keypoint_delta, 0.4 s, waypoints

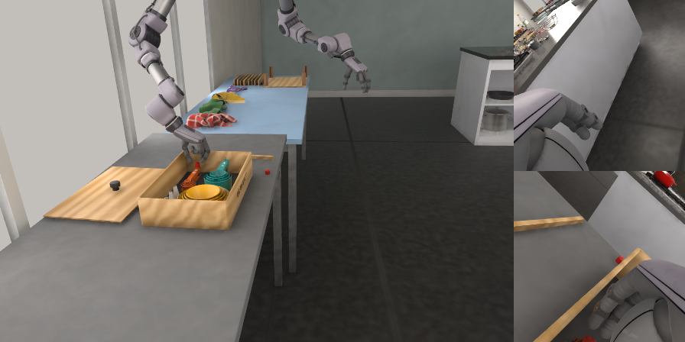R -237 500 1338, 1 100 0, 99 -1 11, 24, tips 15 27 124, 22 66 126, 5 66 125, -11 40 66, -27 37 59. L 434 362 1818, -1 100 0, -66 0 75, 96, tips 15 10 123, 26 -104 125, 5 -104 125, -11 -40 66, -27 -38 59. Base. Camera 573, -1 38 92, 100 4 0

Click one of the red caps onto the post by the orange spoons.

R499500500506500501490500499t500505500i500494500m500496500r500500500l500500500 L499500501502501499501500498t500500500i500500500m500501500r500500500l500500500 B500500500
